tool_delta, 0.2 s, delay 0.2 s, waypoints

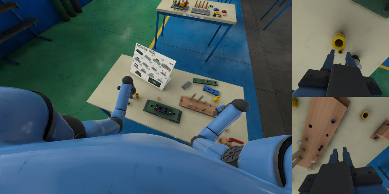R 531 730 216, 0 100 0, 35 0 -94, 18. L -129 789 434, 1 100 0, -18 1 -98, 38. Base. Camera 831, 0 88 47, 100 0 0

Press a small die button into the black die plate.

R501500500500500499500 L501501515499499501500 B500500500
